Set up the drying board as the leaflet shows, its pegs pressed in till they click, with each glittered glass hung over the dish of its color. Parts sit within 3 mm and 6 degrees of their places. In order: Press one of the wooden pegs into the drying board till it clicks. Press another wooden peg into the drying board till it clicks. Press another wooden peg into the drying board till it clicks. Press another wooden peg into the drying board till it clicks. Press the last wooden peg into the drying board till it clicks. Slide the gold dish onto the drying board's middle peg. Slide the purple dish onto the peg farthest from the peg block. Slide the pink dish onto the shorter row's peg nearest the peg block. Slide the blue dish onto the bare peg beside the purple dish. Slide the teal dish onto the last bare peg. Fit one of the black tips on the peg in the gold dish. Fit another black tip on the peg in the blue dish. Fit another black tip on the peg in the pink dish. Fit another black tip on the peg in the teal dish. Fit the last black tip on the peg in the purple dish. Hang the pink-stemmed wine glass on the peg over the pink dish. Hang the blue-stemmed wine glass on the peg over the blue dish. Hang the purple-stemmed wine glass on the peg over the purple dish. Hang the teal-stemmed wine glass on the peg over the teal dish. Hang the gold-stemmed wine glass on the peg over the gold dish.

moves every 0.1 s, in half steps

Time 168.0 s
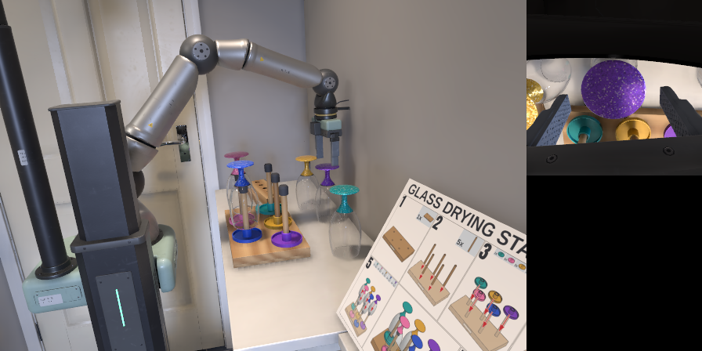C516 R544573526500600500528500404092e461489504

R500540500
R500536500
R500526500
R500514500
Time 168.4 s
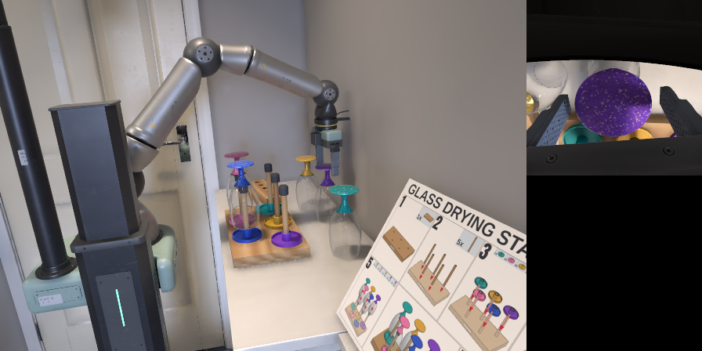C516 R544581526500600500528500404092e462491505

hold
hold
R500500500500500500473
hold
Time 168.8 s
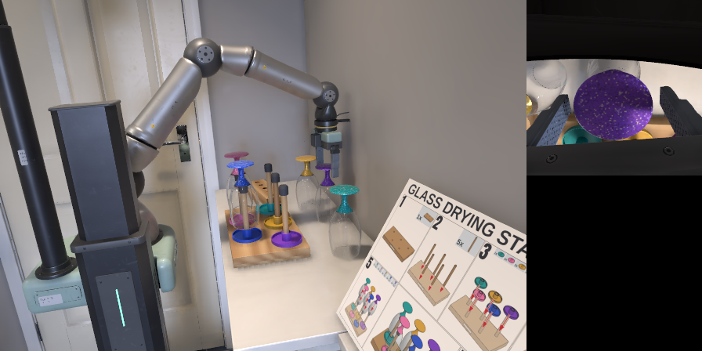C516 R544581526500600500528500404092e462491505

hold
hold
R500498500
R500486500500500500492
R500468498
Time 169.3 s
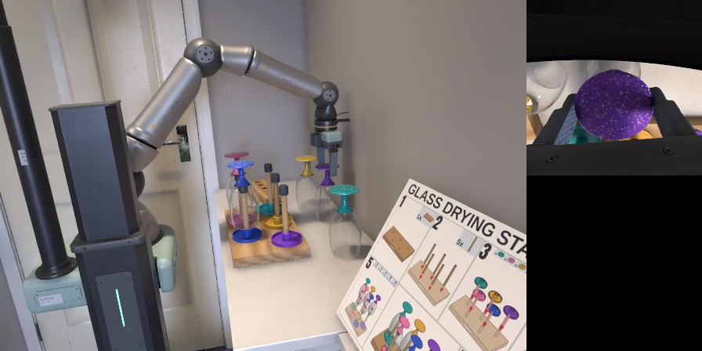C516 R544581526500600500528500404071e462491505

R497442493
R492422489
R481414477
R473414463
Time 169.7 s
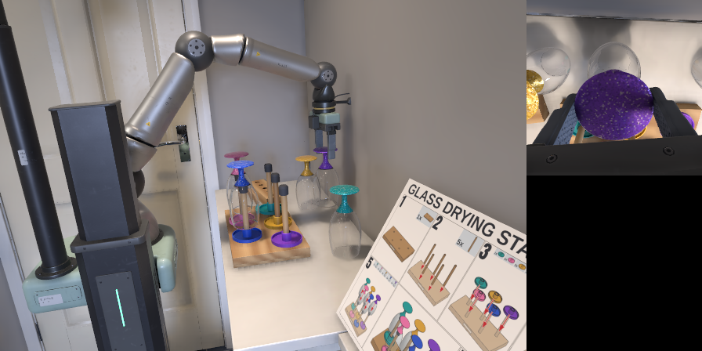C516 R542565523500600500528500404071e457486502

R465420452
R458428447
R453436442
R452442436
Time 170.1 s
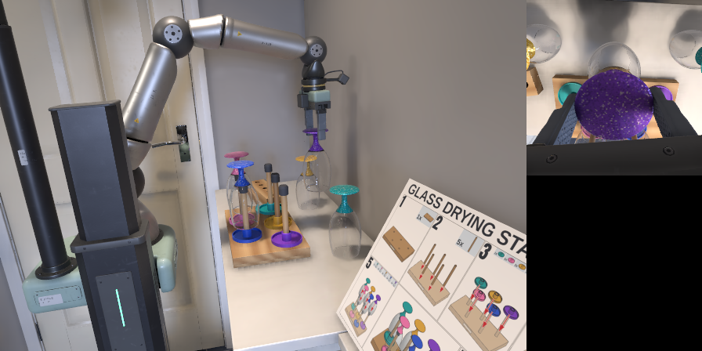C516 R535551513500600500528500404071e445477494

R450444435
R450442435
R450442435
R452444434
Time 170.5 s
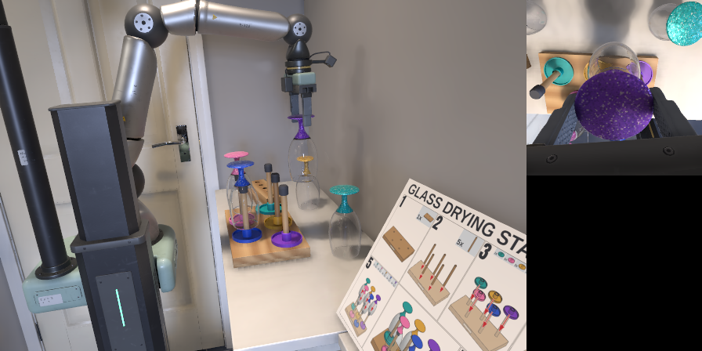C516 R522536497500600500528500404071e433471486

R450448433
R450454435
R455472440
R463492450
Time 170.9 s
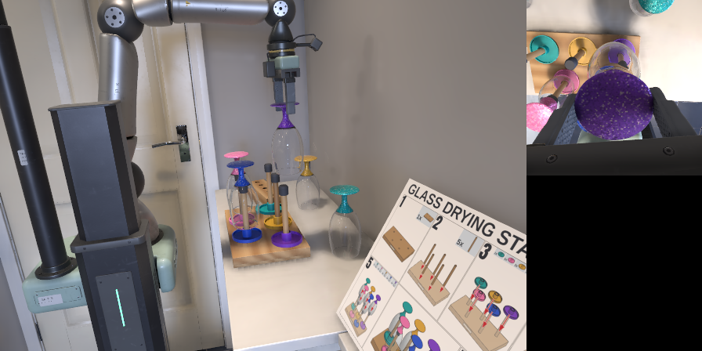C516 R512527484500600500528500404071e421468479

R477512468
R488522486
R496516497
hold
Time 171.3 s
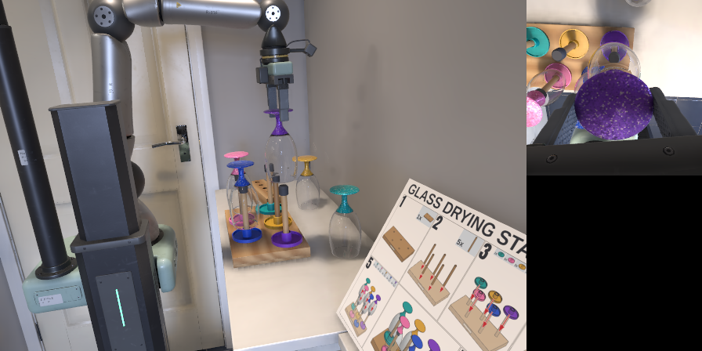C516 R508531478500600500528500404071e418467477

hold
hold
R500514500
R500532500
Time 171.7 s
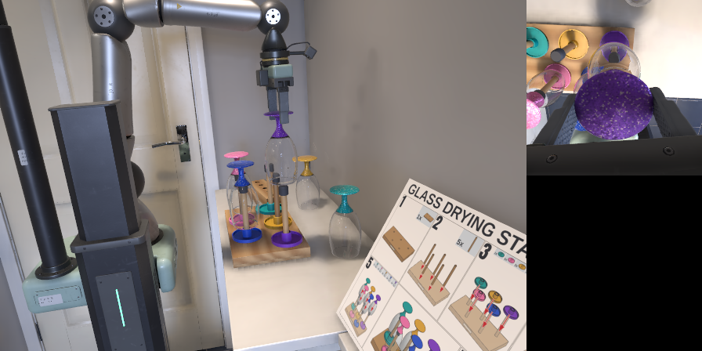C516 R508533478500600500528500404071e418467477

R500552502
R500566502
R500572500
R500572500
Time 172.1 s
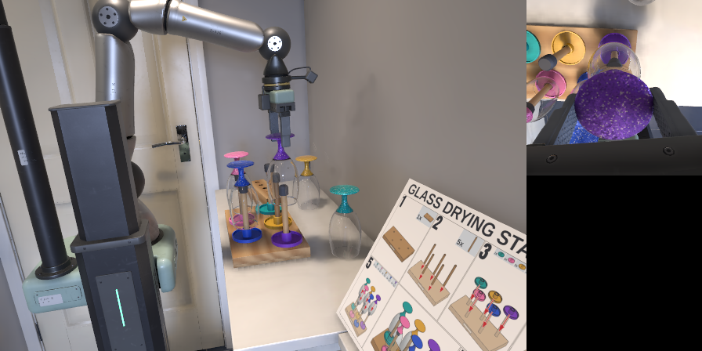C516 R508546478500600500528500404071e420467478

R500572500
R500570500
R500554500
R498536500
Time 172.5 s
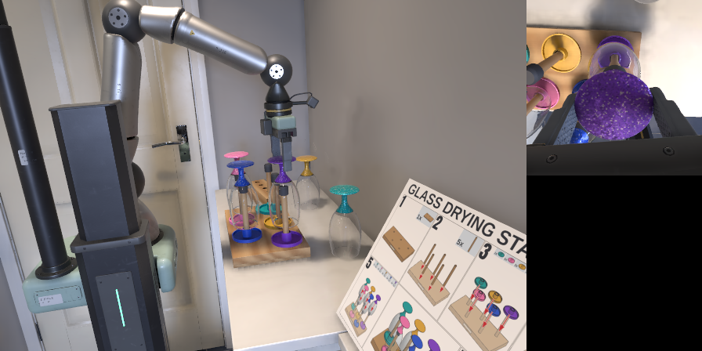C516 R508562478500600500528500404071e424468480

R498524500
R500516500
hold
hold
R500502500
hold
R500498500
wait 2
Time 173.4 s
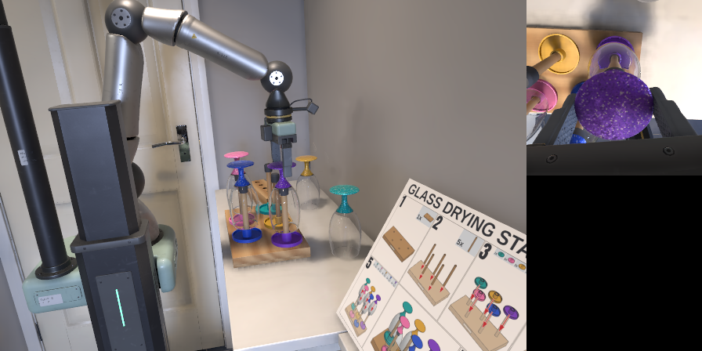C516 R508565478500600500528500404071e426469480

hold
R500500500500500500521
hold
hold
hold
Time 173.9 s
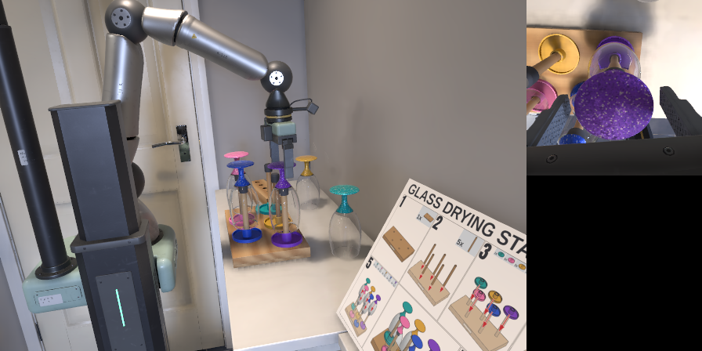C516 R508565478500600500528500404092e426469480

hold
R500490500
R500476500
R504460499
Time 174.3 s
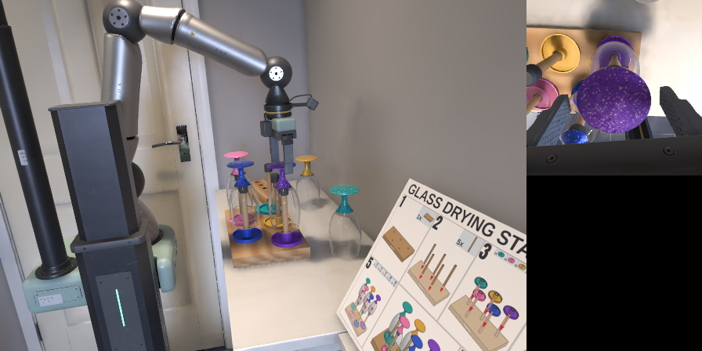C516 R508561478500600500528500404092e425468480

R512448498
R534460491
R559484487
R577510484
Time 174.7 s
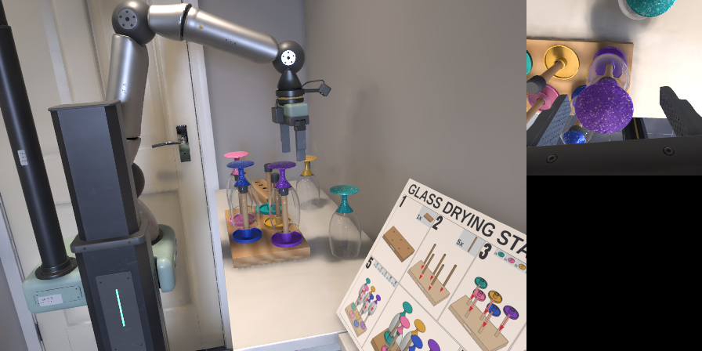C516 R518554476500600500528500404092e429469481

R584526481
R586538481
R586544481
R578546482
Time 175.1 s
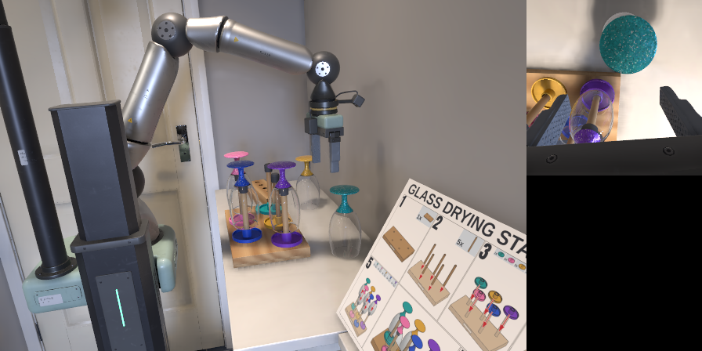C516 R537563472499600500528500404092e449477486

R567546484
R546540491
R527530494
R512516498
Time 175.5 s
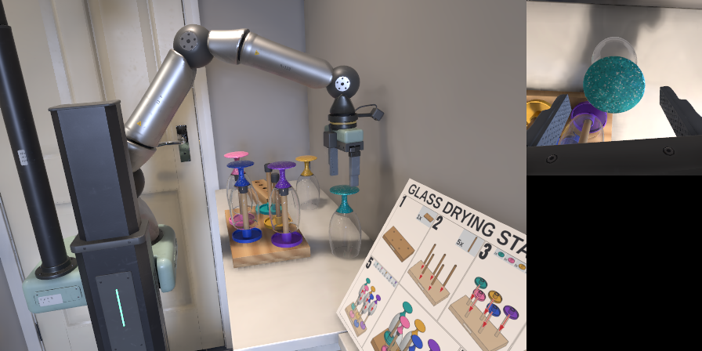C516 R545571470499600500528500404092e461485487

hold
R500500500
hold
hold
R500508500
